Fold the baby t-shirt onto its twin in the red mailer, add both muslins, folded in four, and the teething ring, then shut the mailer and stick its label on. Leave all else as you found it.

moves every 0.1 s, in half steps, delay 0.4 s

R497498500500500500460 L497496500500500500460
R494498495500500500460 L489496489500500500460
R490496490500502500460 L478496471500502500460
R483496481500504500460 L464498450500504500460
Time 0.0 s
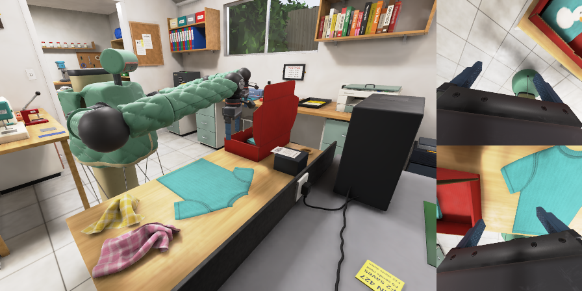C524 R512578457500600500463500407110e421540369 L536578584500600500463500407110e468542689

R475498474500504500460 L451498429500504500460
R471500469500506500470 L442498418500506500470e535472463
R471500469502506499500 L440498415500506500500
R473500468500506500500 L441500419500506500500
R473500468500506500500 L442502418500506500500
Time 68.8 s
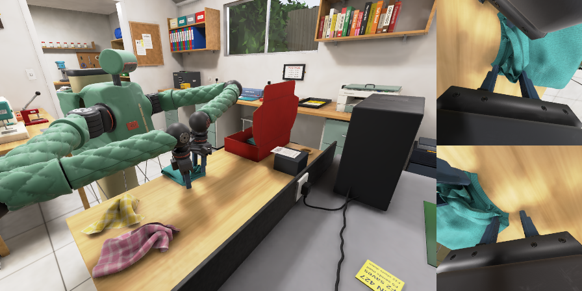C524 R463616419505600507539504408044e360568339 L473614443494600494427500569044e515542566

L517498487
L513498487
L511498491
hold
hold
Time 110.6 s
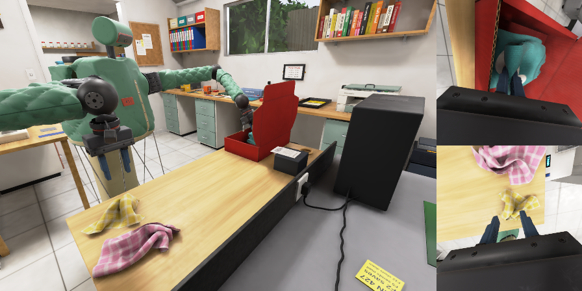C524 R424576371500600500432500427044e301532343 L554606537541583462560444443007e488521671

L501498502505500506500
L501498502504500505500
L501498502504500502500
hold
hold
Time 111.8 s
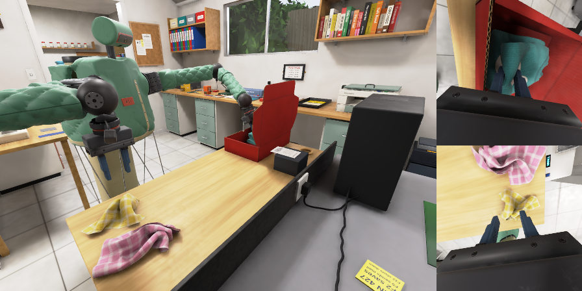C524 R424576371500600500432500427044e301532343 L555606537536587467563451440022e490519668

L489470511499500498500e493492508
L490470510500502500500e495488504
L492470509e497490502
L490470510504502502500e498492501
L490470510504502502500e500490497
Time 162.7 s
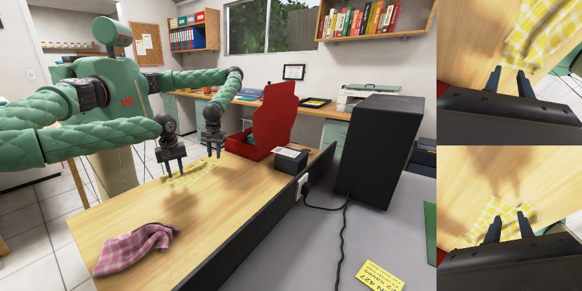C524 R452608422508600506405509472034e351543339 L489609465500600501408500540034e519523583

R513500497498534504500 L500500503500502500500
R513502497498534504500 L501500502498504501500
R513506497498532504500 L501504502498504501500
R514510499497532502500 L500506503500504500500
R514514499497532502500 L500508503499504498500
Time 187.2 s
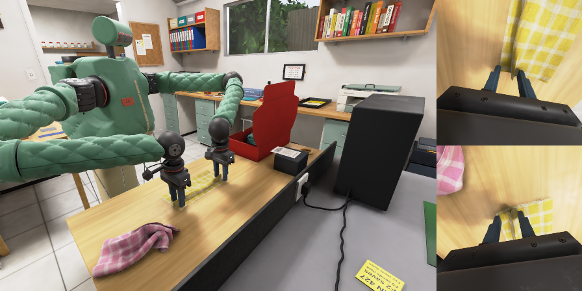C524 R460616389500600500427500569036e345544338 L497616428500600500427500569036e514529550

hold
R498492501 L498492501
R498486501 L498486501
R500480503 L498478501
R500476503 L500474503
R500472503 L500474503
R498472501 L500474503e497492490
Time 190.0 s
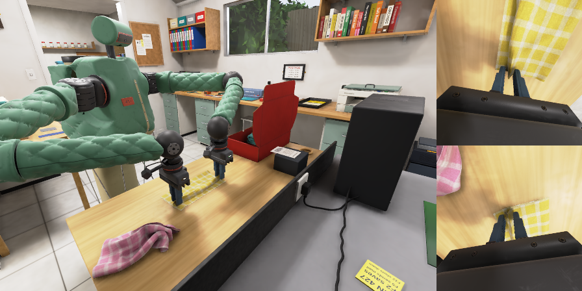C524 R458615390500600500427500568018e344544338 L495615430500600500427500569018e514529551

R493496508e507496500 L492498509
Re507500500
L500494503
R498496504
hold
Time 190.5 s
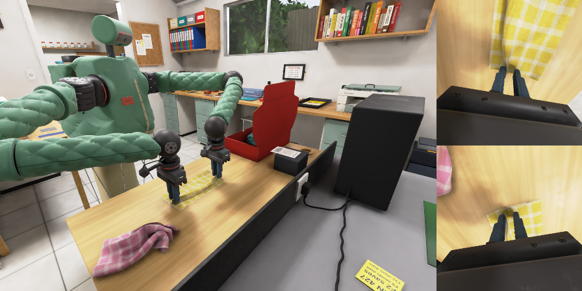C524 R455615393500600500427500569018e343543338 L493615432500600500427500569018e515528553

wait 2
R502498499 L500498500
R505498496 L503498498
R508498494 L508498494
R510498493 L510498493
R511498491 L511498491
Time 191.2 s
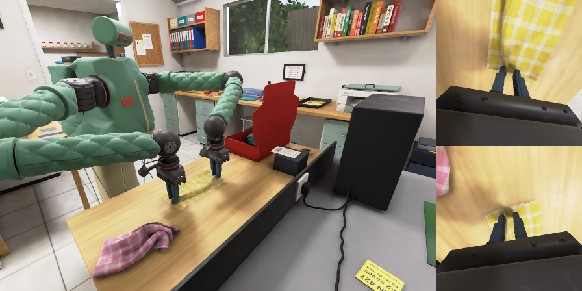C524 R455615393500600500427500568018e343543338 L492616432500600500427500569018e515528553

R511498491 L511498491
R511498491 L511498491
R511498491 L510498490
R511496491 L510498490
R511496491 L511498491
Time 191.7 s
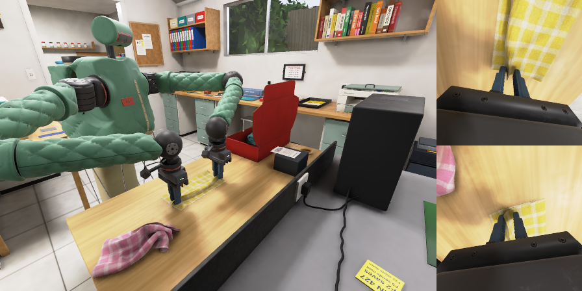C524 R457616391500600500427500568018e344543338 L494616430500600500427500569018e514529552

R511498491 L511498491
R510496493 L510496493
R508488494 L508488494
R505478496 L503478498
R502472499e508502501 L502472499e496490488
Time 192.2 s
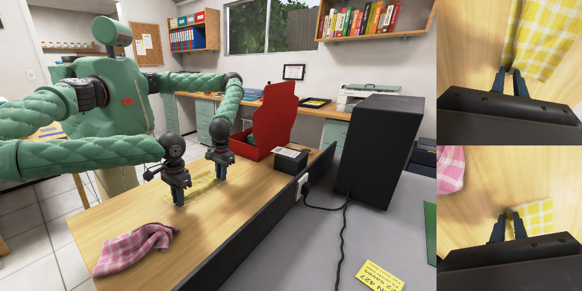C524 R460616388500600500427500569018e345543338 L498616427500600501427500569018e514530549

R498470501e511496501 L501470502
R498474501 L500474503
R501480502 L500482503
L500488500
R500494503
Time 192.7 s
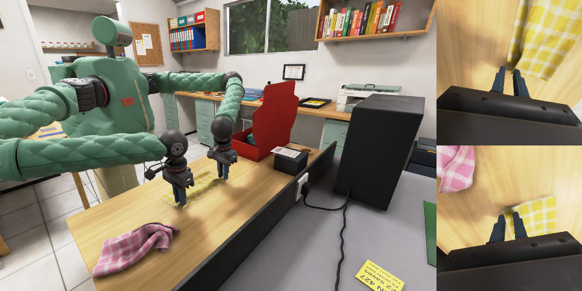C524 R462613386500600500427500569018e346543338 L499613426500600500427500569018e514528548

hold
hold
hold
R500494503498508501520 L496494511499494498520
R502492503498516501500 L493492518499486498500
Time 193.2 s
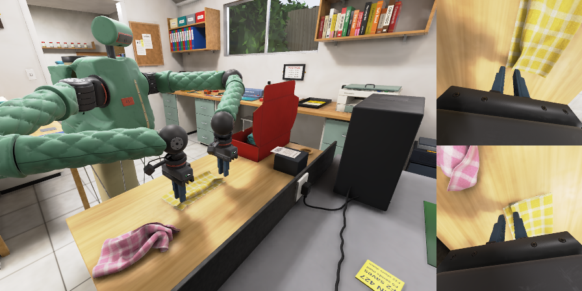C524 R462609386500600500427500568018e346541338 L500610425500600500427500569018e513526548

R506490508501526502500 L492490526497476500500
R507488510501532502500 L489488531497470500500
R510488513501536502500 L486488534497466500500
R511488514500536503500 L486488531499466498500e503492513
R514490515501536504500 L486490528499468498500
R515492516502536503500 L485488527496468498500
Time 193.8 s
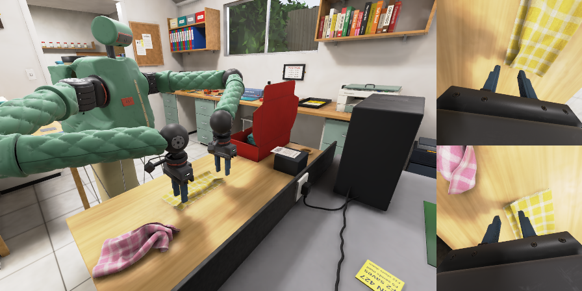C524 R463609387499600500435499576038e347542338 L499609428501600500421501562038e514525551

R513494517501534502500 L487490523496468498500
R515492519500536503500 L486492521497468500500
R519494521500536503500e536504505 L483494518497466500500
R521496524500536503500e539500505 L485496517497464500500
R521496527500534503500 L484498515497466500500
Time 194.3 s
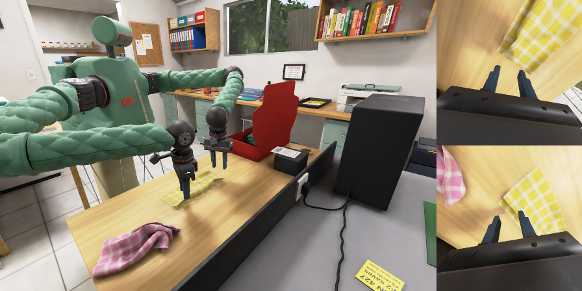C524 R467607390497600502463497593038e352542339 L495607436503600498406503535038e516522559

R524496532501534504500 L483498513496466501500e500502500
R528498534501534504500 L481498512494464499500e500502500
R532498538500536503500 L480498510494464499500
R533498543498536504500 L479500509496464501500
R536498543499534506500 L479498506496464501500
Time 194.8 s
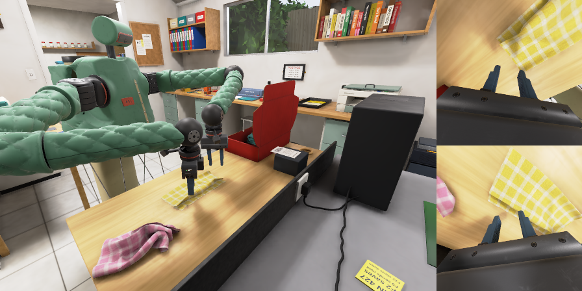C524 R472606395495600504495496600038e360542340 L492606440505600496400505505038e516521562

R534498542501534504500 L481498505497466500500
R534498542500534503500 L481500505497466500500
R533498540500534503500 L481500502494466499500e499508488
R532498538500534503500 L484500499494466499500e499506488
R528500537500530503500 L488500497496468501500
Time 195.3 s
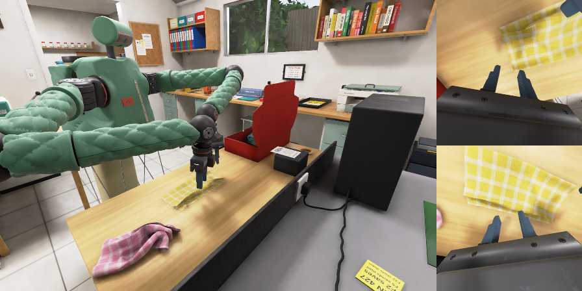C524 R480606405493600505526497596038e373544343 L487606442506600493404504472038e517521564

R526502533500526503500 L489504496496472501500
R524504532500520503500 L492508496497478500500
R521508531498516501500 L492512496498482501500
R520514530498512501500 L491514494498484501500
R519516525498512501500 L492516493498484501500
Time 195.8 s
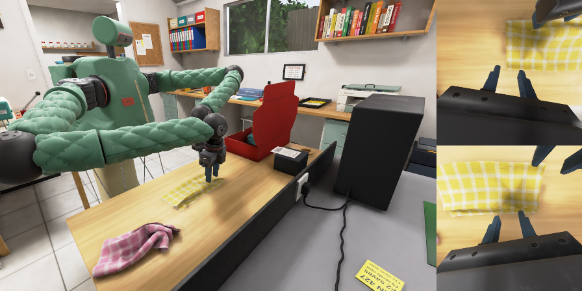C524 R489607414491599508554498584038e385546347 L483607441509599492417503444038e516521562

R514514522497510500500 L494514495498488501500
R509512516499508498500 L495510496498492501500
R503504510 L494504499
L496500501500498500500
hold
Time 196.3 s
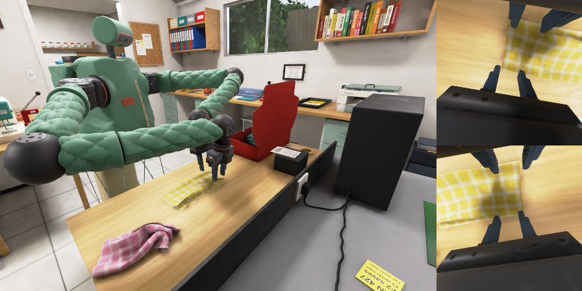C524 R495610422491599509566500575038e393549351 L481611439509599492428501430038e516524559

hold
R497504502e509504506 L500502503
R495510504e509504506 L498510501
R495516504 L497516500
R495518504 L497518500
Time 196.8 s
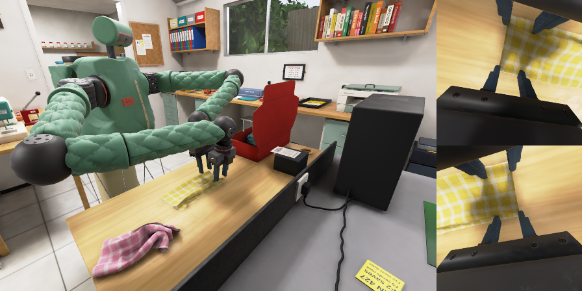C524 R497612423492599508569500573038e395550351 L480613439509599492431501427038e516526558

R497516502 L498514501e498512491
R498512504 L500512503
R500506503 L500506503
R500500503 L500502503
hold
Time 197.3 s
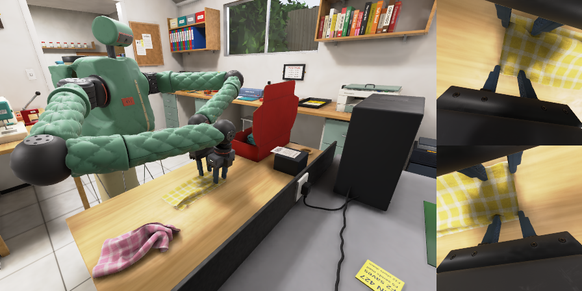C524 R496616424491599509569500573038e394551351 L480616438509599492431500427038e516528558

R500500503
hold
hold
R498500501500500500497 L498500504500500500497
R498500501500500500496
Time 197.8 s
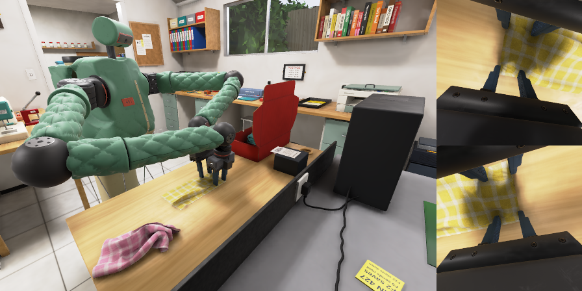C524 R496618424491599508569500573038e394552352 L480618438509599492431500427038e516528557

R500500503500500500508
L500500503500500500497
R500500503500500500497
R498500501 L498502501500500500497
hold
R498500501500500500497 L500500503500500500497
hold
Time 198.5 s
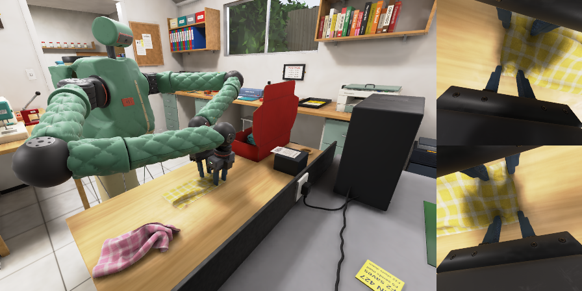C524 R496618424491599508569500573036e395552352 L480618438509599492431500427033e516528557

R500500503500500500497 L500500503499500498497
hold
R498500501500500500497 L498502504500500500497
hold
R498500501500500500497 L500502503500500500497
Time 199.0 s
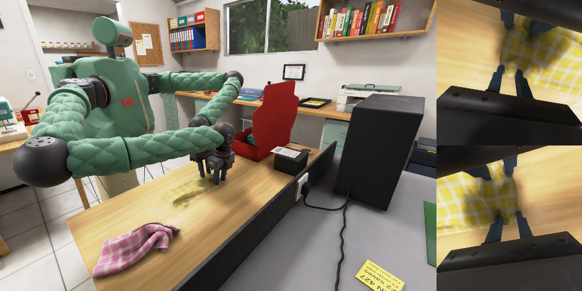C524 R496618424491599508569500573027e395552352 L480618438509599492431500427024e516528557

hold
R500500503500500500497 L498502501500500500497
hold
R498500501500500500497 L498500504502500499497
hold
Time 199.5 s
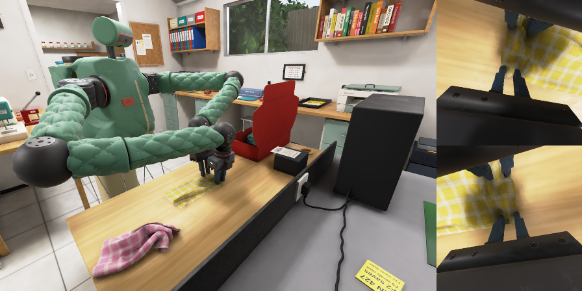C524 R496618424491599508568500573021e395552352 L480618438509599492431500427019e516528557

R498500501500500500497 L500502503500500500497
hold
R500500503500500500497 L500502503500500500497
hold
R498500501500500500497 L497502502500500500497
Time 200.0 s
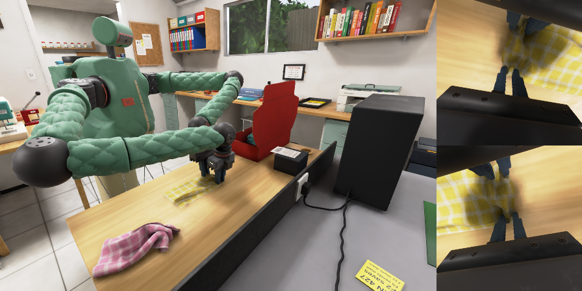C524 R496618424491599508568500573013e395552352 L480618438509599492431501427011e516528557

hold
hold
hold
hold
hold
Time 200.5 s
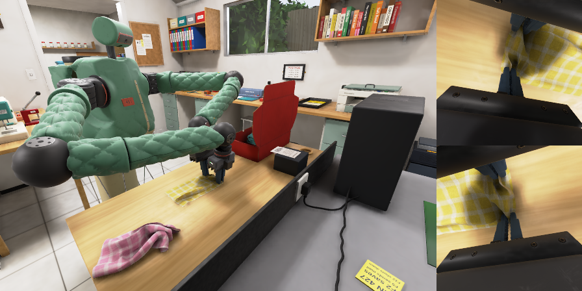C524 R496618424491599509568500573007e395552352 L480618438509599492431500427002e516528557

hold
R498490501500500500497 L497492502500500500497
R500480500 L497480502
R498464497 L494466499500500497500
R492454496502502499500 L490456497502500496505
R487452493506502495500 L485454494505500494500
R483456488511502491500 L481458489510498490500e486464453
R480460480513502490500 L479460483510498487500
R477466480513502490500 L477464480510498487500
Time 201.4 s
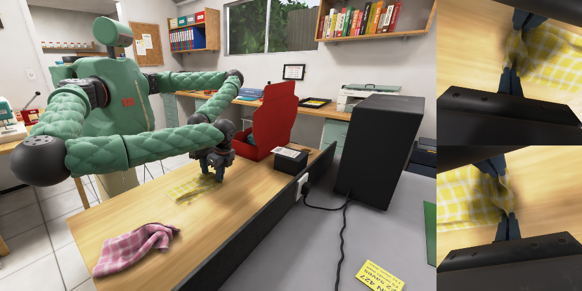C524 R496613423491599509568500573003e394551351 L480613438510599492431501427002e516526557

R476472478513502490500 L474472479511498489500
R475476477511502489500 L471476479511498489500
R470482477511502489500 L469482476511498489500
R468482474511502489500 L468484474511498489500
R468488474513502490500 L468490474511498489500
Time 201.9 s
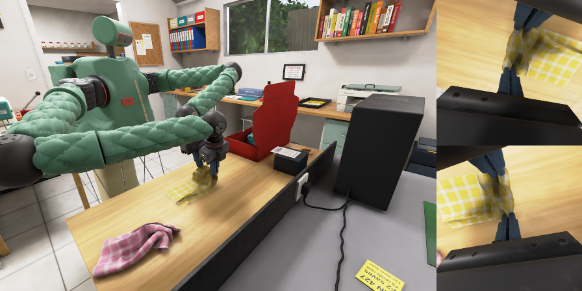C524 R491603419499598519569487571003e383548346 L475604433519598500433513427002e512516547

R469494473513502490500 L468494474511496489500e465490428
R471502475513504487500e436504489 L469500473512496486500
R469506473516504485500e429500489 L469506473513498485500
R469510473517504487500e431506492 L469512476515498483500
R472514476516504488500 L471514479513496485500
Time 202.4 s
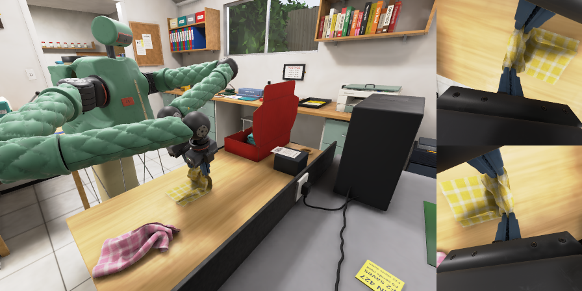C524 R483600411509595529569473567003e366548341 L467600426529595511437528428002e505511530

R474516479515502486500 L474518482512496486500
R475518481515502486500 L477520483513498487500
R477524483514502489500 L478524484513498487500
R479528483511504489500 L479528486511498489500
R485526487510504490500 L483526491510498490500
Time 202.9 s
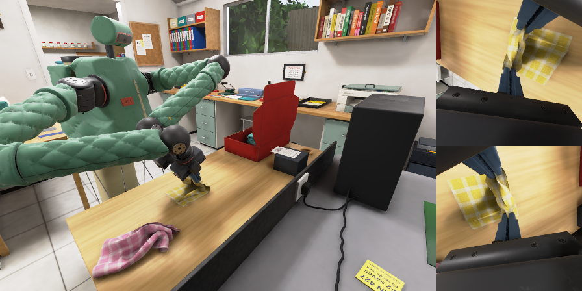C524 R475603404521588542567456560003e347548339 L459603419541588524444545430002e494508512

R490518493507502492500 L488518494507498492500
R494508499 L494508499
hold
R500496503 L500496503500500500500
hold
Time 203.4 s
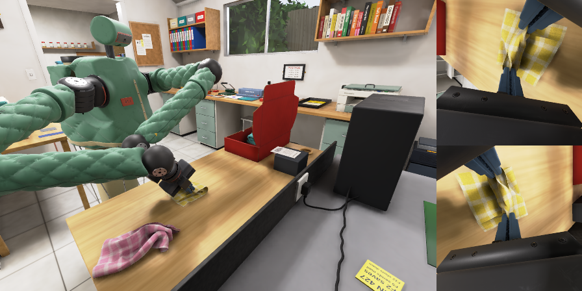C524 R470610399530581551563443553003e333549339 L454611415549580534451558435002e485512498

L498498501
R497502500495500504500 L494504499495500504500
R496508498493498508500 L493508498490502507500
R496510498490498510500 L490510497490502510500
R495510496490498510500 L490510497490502510500
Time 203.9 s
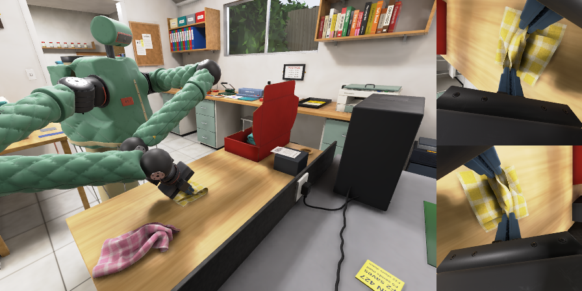C524 R470611399531580551562442553003e332549339 L454611415550580534451558435002e483513496

R496506498492498506500
hold
hold
hold
R500496503495500504519 L498498501495502504520
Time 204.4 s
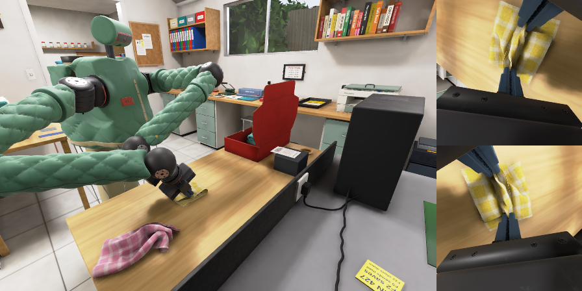C524 R469614398525585546565450557003e335550339 L452614414545585528447550432002e486516498

R498496501492498509500 L498498501490502510500
R498496501487496513500 L498496501485502514500
R497496500482496516500 L498496501482504516500e526518531
R498496501482496516500 L496498501484504515500
R498496501486498511500 L497498502489502511500
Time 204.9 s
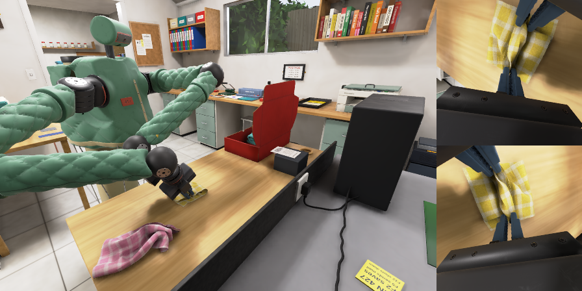C524 R469614398523587544566453559019e336550339 L452614413543586525445548431014e487516500

L496496501492502506500
L498496501
hold
hold
R496498501496498505504 L497498500496500505504
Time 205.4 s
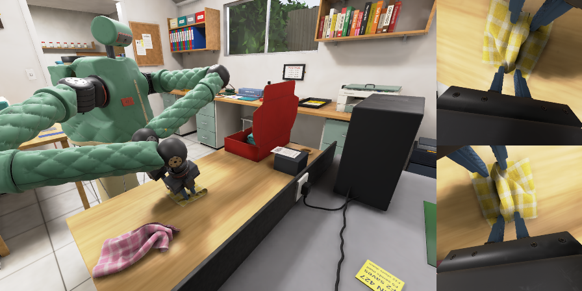C524 R469614397511594532569469566022e343550339 L451614413533594513438532428022e493519508

R493500498492498509500 L495500496492502509500
R491500494487496513500 L492502493487502513500
R488500491484496515500 L490500490485502514500
R483498488485498514500 L486500485485504514500
R482500486487498510500e513494500 L483498485487504510500e503520500
